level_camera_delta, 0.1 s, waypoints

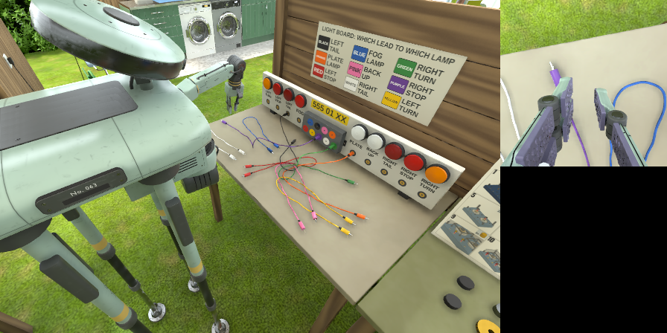R -102 651 1169, -14 98 12, 90 7 43, 24. Base. Camera 1559, -1 68 73, 100 1 0

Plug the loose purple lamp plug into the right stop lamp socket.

R469507486501462502500 B500500500
